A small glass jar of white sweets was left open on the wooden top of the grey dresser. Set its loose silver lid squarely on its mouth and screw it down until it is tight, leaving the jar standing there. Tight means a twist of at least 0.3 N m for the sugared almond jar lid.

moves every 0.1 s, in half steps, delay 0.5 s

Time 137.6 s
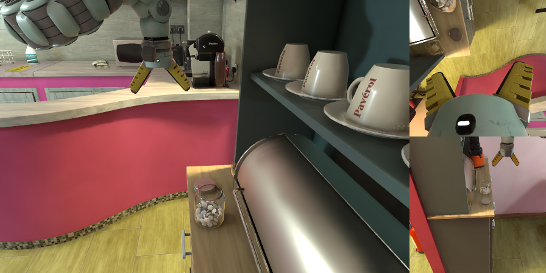C525 R474540404502600503401502488087e444495375

hold
R498502501501500502500
R493506512508504505500
R486514526517510508500
R479520542528516513500e490518495
R473520558541524519500e486518490
R472516568550536525500e482526488
R476510573556548531500e478534488
R485502569560558538500e473538484
R500494559561570544500e466540481
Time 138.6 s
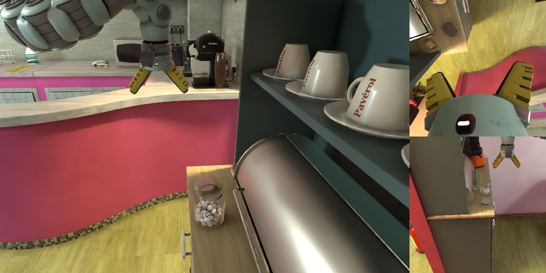C525 R471544411495598519400496497087e443498375

R522492538559582548500e463540479
R543494511556588550500e459536477
R561502480550594549500e456532476
R569516448543596548500e455528474
R569528422536592546500e458524475
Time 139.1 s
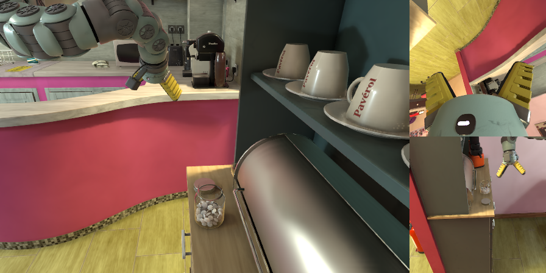C525 R467545428490575566413461531087e437507371

R564536404530588540500e459520477
R553538397524580534500e463514479
R534538402517566527500e469510482
R523530418511550521500
R513522442506534513500
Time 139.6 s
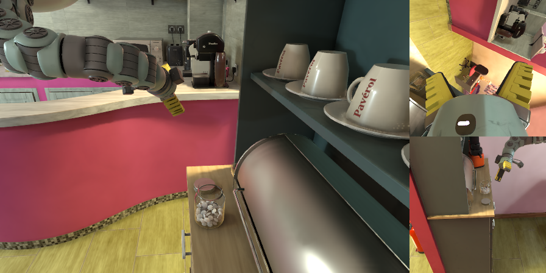C525 R482548420532544584482416551087e427515365

R506510472503518505500
R501504490501508502500
R502500499
hold
hold
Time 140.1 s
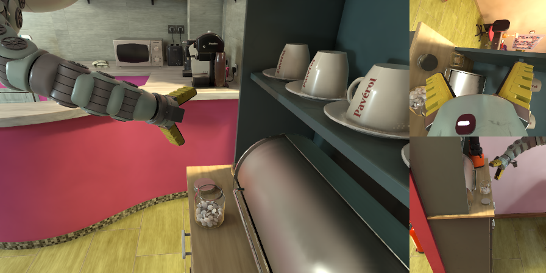C525 R491557396564544563528410534087e420518361

hold
hold
hold
R504498502503504498500
R509496506508510497500
R513494509513516499500
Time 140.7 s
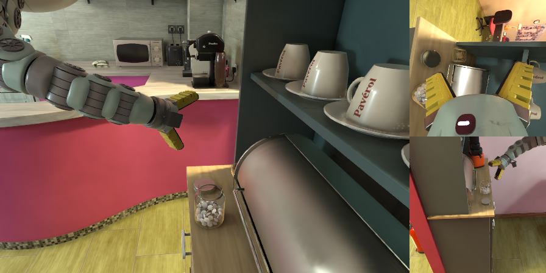C525 R491557395565544562529410533087e419518361

R517490508518520498500
R520488506519526497500
R522486505524532496500
R522486500528538499500
R523484499532542501500
R522486493537544505500
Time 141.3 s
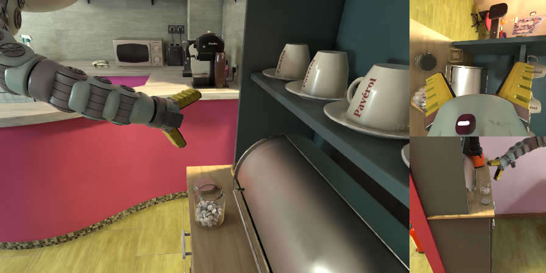C525 R494556397573537558530407522087e418521363

R518486488540548507500
R514488484541550509500
R510494482544550512500
R504498483546548516500e492518546
R497504485548546519500
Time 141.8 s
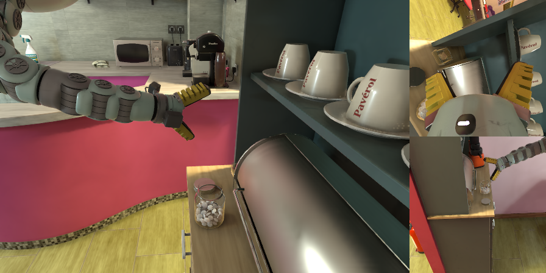C525 R501551396591523534531407479087e414527370

R492506491547544522500
R488508493547540525500
R484506501546534523500
R482508505546530523500e501502542
R482504512543526522500
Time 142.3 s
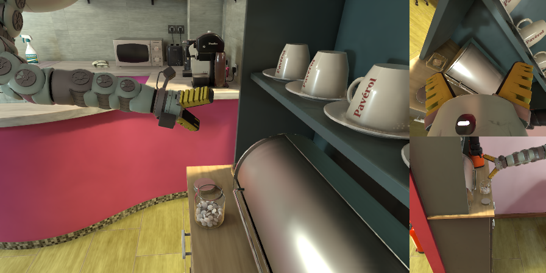C525 R502550392596528504523428435087e412532381

R481502515539522520500
R483498518535516518500
R485500517530512517500
R486496516526510514500
R488496515522508512500
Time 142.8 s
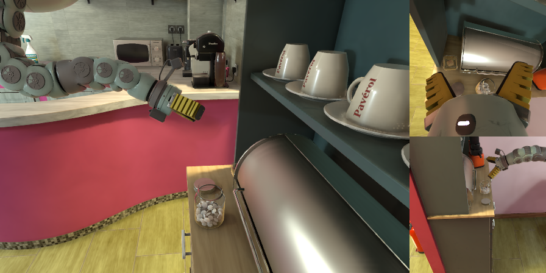C525 R497552393585551491508471405087e412532392

R492496510516504506500
R495498508509502503500
hold
R500500500501500502500
hold
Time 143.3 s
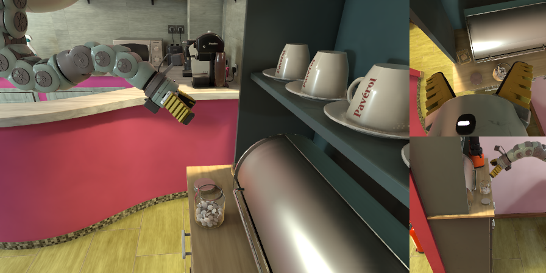C525 R493551397578563497500495400087e413530398

R500500500
hold
R500502500
R500510500e500510500
R500522500e500524500
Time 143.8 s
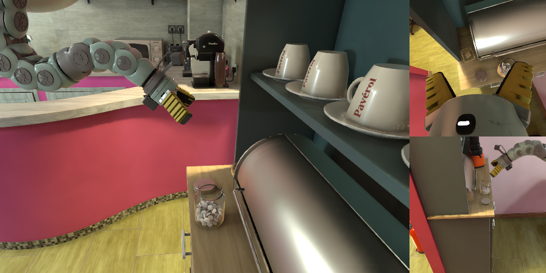C525 R493551398577564499499500400087e413530398

R500534500e500536500
R500544500e500542500
R500552500e498544501
R500550500e498544501
R500544500e498542501
R500540500e500540500
R500536500e500538500
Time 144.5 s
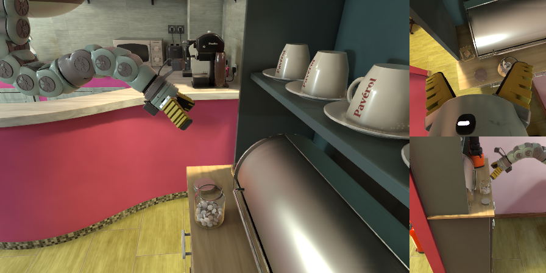C525 R493558398577564499499500400087e413537398

R500538500e500540500
R500542500e500542500
R500542500e500542500
R500540500e500542500
R500544500e500542500
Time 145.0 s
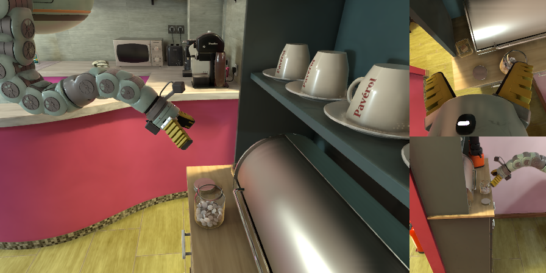C525 R493570398577564499499500400087e413548398

R500542500e499540498
R500538500e500538500
R500536500e500538500
R500538500e500540500
R500538500e500540500
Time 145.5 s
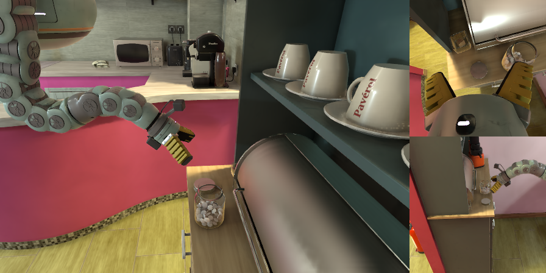C525 R493582398577564499499500400087e413560398

R500532500e500538500
R500524500e503532501
R500512500
hold
hold
